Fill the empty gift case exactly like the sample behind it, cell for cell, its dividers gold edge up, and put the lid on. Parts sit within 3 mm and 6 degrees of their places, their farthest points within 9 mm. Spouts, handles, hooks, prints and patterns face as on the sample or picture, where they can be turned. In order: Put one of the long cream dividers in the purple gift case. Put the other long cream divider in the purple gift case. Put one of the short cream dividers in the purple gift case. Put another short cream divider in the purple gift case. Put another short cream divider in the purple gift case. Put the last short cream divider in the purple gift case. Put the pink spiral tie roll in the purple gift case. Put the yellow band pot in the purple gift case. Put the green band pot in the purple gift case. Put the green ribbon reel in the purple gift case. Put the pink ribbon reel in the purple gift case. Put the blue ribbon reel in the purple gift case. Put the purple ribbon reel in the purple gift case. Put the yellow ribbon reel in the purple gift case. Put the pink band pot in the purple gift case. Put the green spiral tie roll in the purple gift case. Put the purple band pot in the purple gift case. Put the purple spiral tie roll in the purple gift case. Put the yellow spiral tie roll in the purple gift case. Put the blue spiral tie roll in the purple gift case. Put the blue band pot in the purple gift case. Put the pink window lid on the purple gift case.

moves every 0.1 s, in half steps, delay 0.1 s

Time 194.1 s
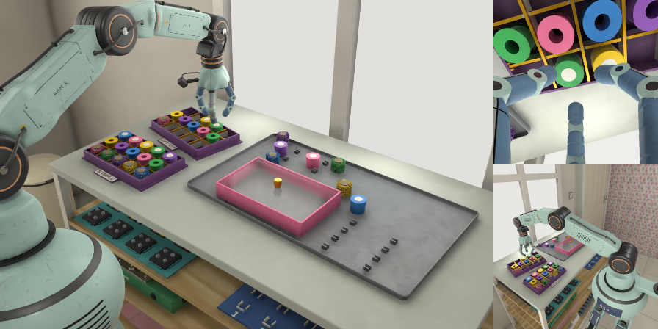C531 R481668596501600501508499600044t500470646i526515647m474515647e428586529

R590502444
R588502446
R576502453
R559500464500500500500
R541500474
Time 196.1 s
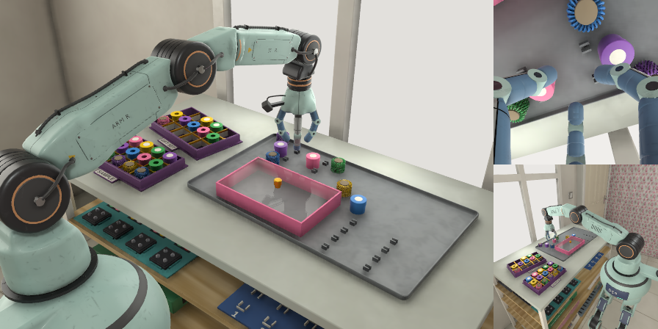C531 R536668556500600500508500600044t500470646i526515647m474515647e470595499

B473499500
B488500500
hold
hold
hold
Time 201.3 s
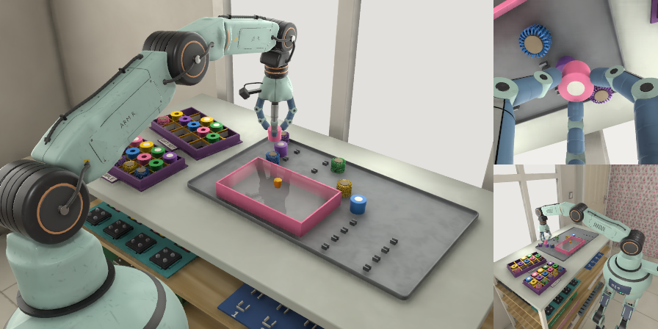C531 R520664568500600500509500600033t500476647i521512646m479512646e467590500

B535501500
B546501501
B554501501
B559501500
B563501500
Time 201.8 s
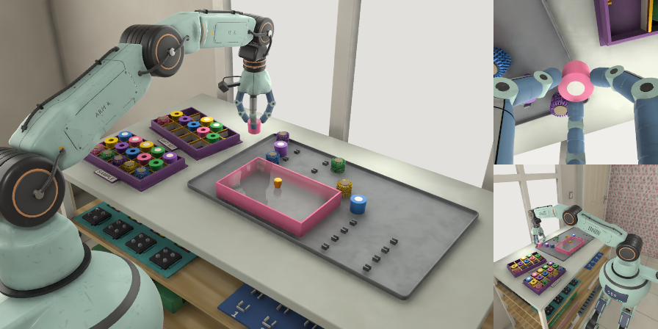C531 R504664581500600500508500600033t500476647i521512646m479512646e451590513

B565502501
B562502501
B558501500
B552501500
B544501500
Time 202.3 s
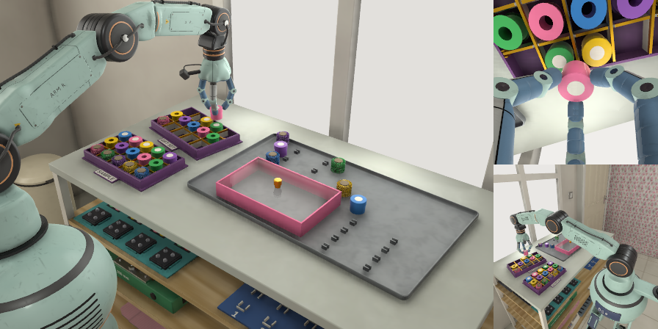C531 R477663603500600500508500600033t500476647i521512646m479512646e425590535

B535501501
B523501500
B510500500
hold
hold
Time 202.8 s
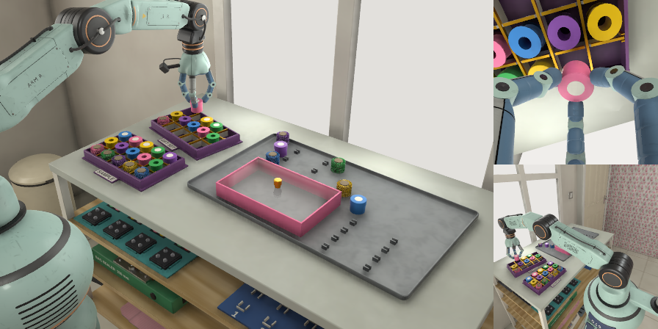C531 R464664614500600500508500600033t500476647i521512646m479512646e412590545

hold
hold
hold
hold
R500504500
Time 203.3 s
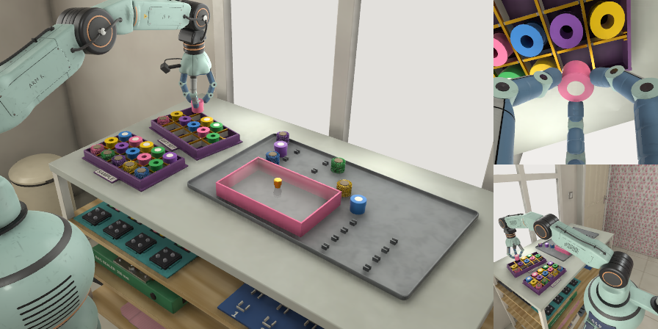C531 R464664614500600500508500600033t500476647i521512646m479512646e412590545

R500512500
R500522500
R500530500
R498534500
R498532500500500498500
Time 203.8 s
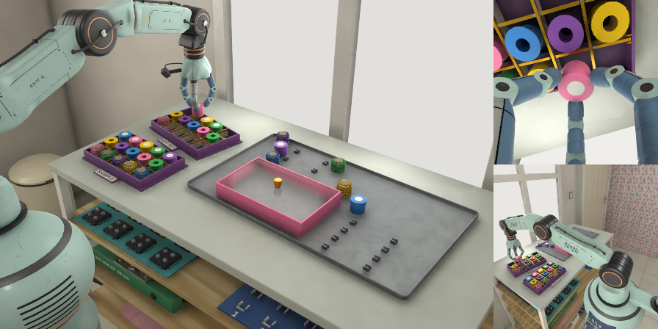C531 R464669614500600500508500600033t500476647i521512646m479512646e413592546

R500522500
R500510502
R500506502
R500504500
hold
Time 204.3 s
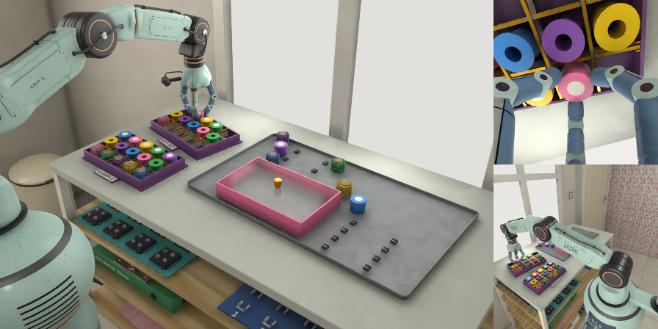C531 R464673614500600500508500600033t500476647i521512646m479512646e412593546

R500500500
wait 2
Rt500502499i498499499m502499499
Rt500501500i499500500m501500500
Rt500498500i502501500m498501500
Rt500495500i504502500m496502500
Rt500495500i504502500m496502500
hold
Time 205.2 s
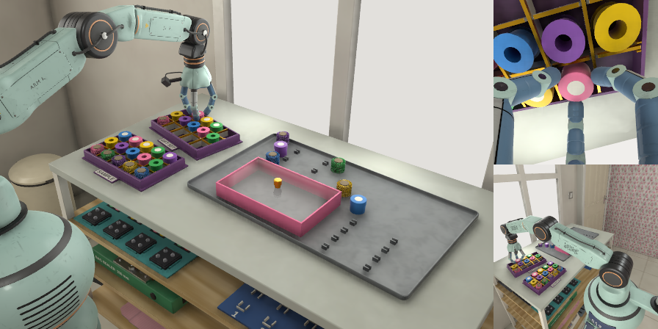C531 R464674614500600500508500600037t500473647i523513647m477513647e412593546

hold
hold
R500494500
R500486500
R507478497
R517476489500502500500
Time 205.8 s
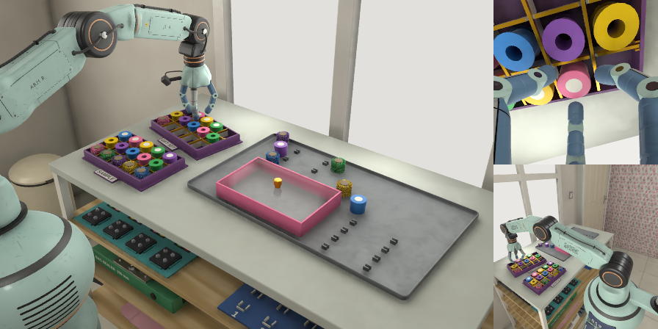C531 R464672614500600500508500600044t500470647i526515647m474515647e413592546

R537480480500504498500
R560488468501506494500
R575496459504506493500
R584498453504508493500
R582500455504508493500
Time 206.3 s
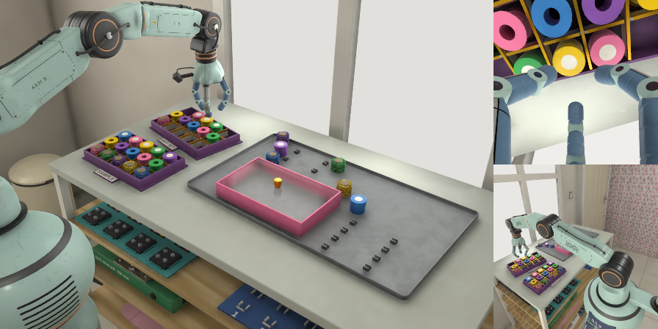C531 R477668607504600502512498599044t500470647i526515647m474515647e418591542

R572504463502506492500
R553506473501504494500
R533504483
R516504491500502498500
hold
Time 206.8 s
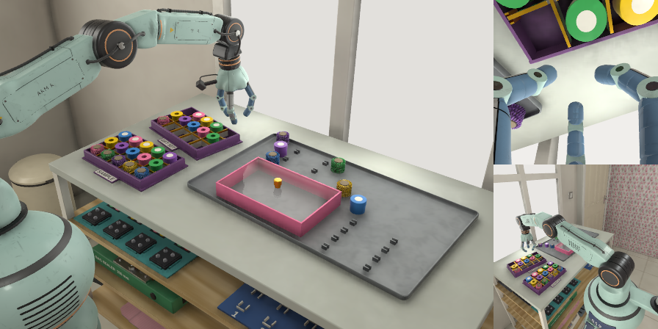C531 R494668598509600504516495599044t500470647i526515647m474515647e425595537

hold
hold
B497500500
B489500500
B479500500
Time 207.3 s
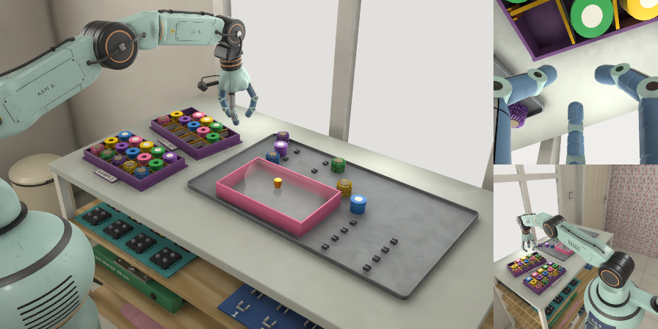C531 R495669597510599503517495598044t500470647i526515647m474515647e426596537

B468499500
B458499500
B449499500
B442499500
B439499500
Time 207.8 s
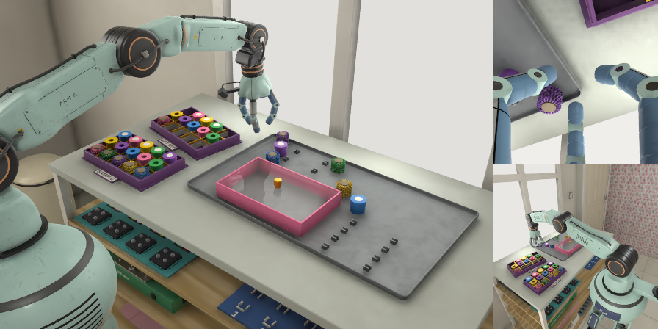C531 R514669581510599503517495598044t500470647i526515647m474515647e446596520

B436498500
B435498500
B436499500
B438499500
B443499500
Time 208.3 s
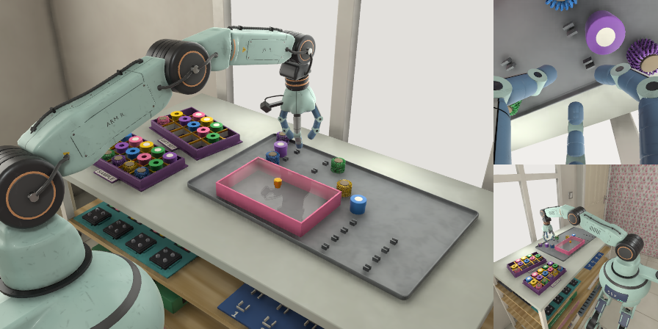C531 R542669559509599504517495598044t500470647i526515647m474515647e473596498

B450499500
B458499500
B468499500
B478499500
B489500501
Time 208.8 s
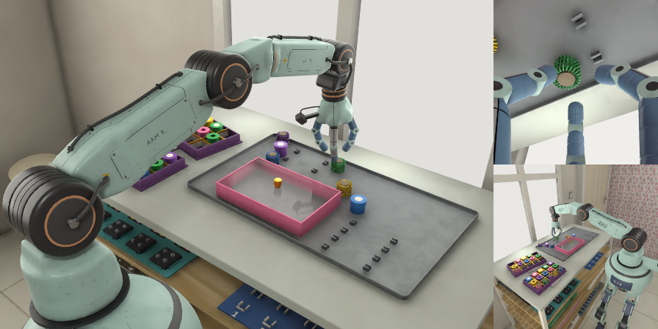C531 R558669545509600504517495598044t500470647i526515647m474515647e489596484

hold
hold
hold
hold
hold
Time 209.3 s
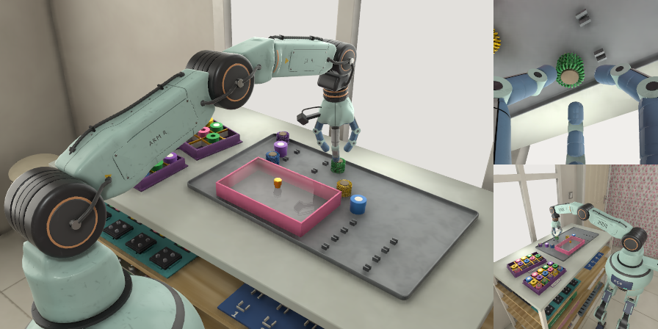C531 R558669545509599504517495598044t500470647i526515647m474515647e489596484

hold
hold
R502504498
R505512495
R505522495
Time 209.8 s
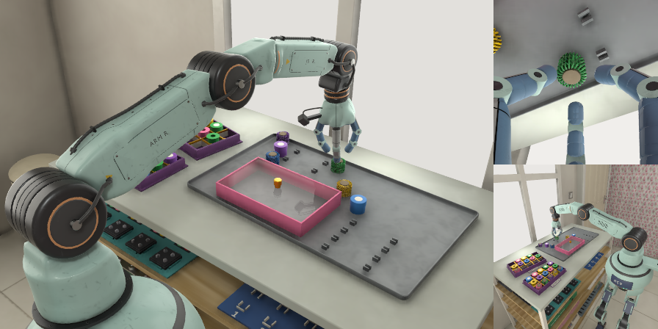C531 R558669545509599504517495598044t500470647i526515647m474515647e490596484

R503528497
R500524498
R500516498
R500508500
hold
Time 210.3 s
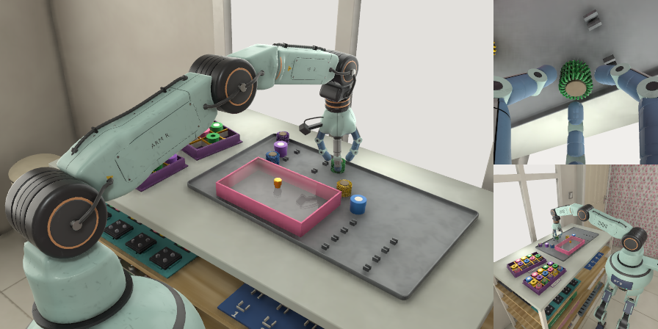C531 R559675544509599504517495598044t500470647i526515647m474515647e490598484

R500500500
hold
R498500500t500502500i499499500m501499500
R489498495499500506500
R477496491495500511500
R474496490495500511500
